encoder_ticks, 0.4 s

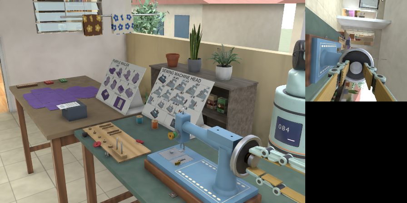R joints -40 70 78 -55 111 -113, 732 248 205, -1 -100 0, -5 0 100, 48. Torso joints 164. Base. Camera 1348 634 610, -54 -78 -32, -82 57 -1
1596,2840,2934,1425,3305,759,48,164,0,0,2048

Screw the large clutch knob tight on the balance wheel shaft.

1596,2839,2934,1425,3306,758,25,164,0,0,2048
